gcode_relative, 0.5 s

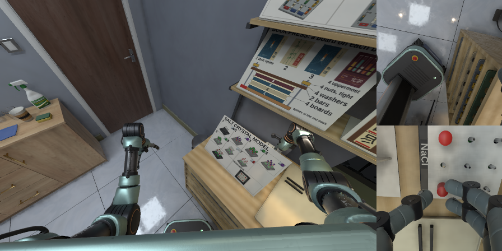R 499 -574 899, 0 0 -100, 68 -73 0, 13, tips 0 -16 146, 12 14 147, -12 14 147. L 475 213 965, 0 0 -100, 73 -68 0, 126, tips 0 75 145, 12 -74 147, -12 -74 147. Base. Camera 132 -5 1618, 65 -3 -76, -4 -100 0

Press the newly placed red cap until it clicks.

T1 G91 G1 X0.0 Y0.0 Z0.0 A0.0 B0.0 C0.0 S0.1
T1 M100 (thumb) 0.0 9.0 0.1
T1 M100 (index) 0.0 -9.0 0.1
T1 M100 (middle) 0.0 -10.4 0.1
